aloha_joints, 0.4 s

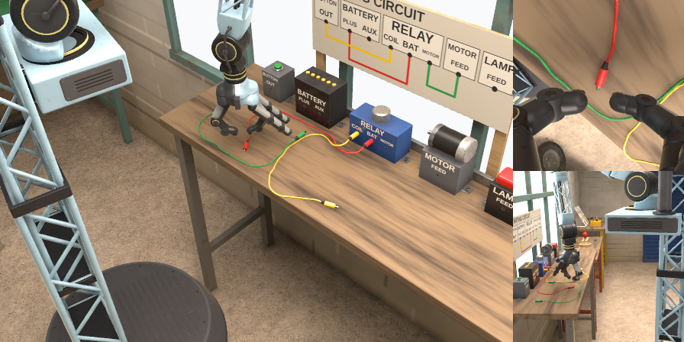R joints 12 58 8 133 39 -13 -18, 461 -40 57, 0 -4 -100, 88 -47 1, 23, tips 0 -24 158, 30 122 159, 0 22 160, -30 125 157. Torso joints 771. Base. Camera -112 -1284 1114, 33 68 -66, 87 -49 -7
[0.210, 1.005, 0.131, 2.324, 0.677, -0.235, -0.315, 0.15, 0.000, -0.024, 0.158, 0.030, 0.122, 0.159, 0.000, 0.022, 0.160, -0.030, 0.125, 0.157, 0.771, 0.000, 0.000, 0.000]

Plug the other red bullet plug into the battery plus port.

[0.203, 1.012, 0.128, 2.307, 0.690, -0.223, -0.306, 0.15, 0.000, -0.024, 0.158, 0.030, 0.125, 0.156, 0.000, 0.022, 0.160, -0.030, 0.125, 0.157, 0.771, 0.000, 0.000, 0.000]
